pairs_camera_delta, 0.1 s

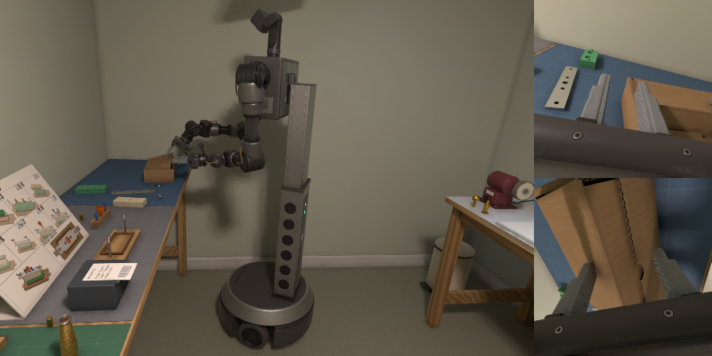R -534 -109 1871, -57 81 11, 78 50 37, 67. L -472 -93 1697, -99 1 -16, -16 -33 93, 30. Base. Camera 596, 6 -95 -31

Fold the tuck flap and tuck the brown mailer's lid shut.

R: position x=+3 y=+17 z=+7 rotation rx=+0.0 ry=+0.1 rz=-0.1 grip=-1 | L: position x=+0 y=+0 z=+0 | base forward=+0 left=+0 turn_left=+0.0
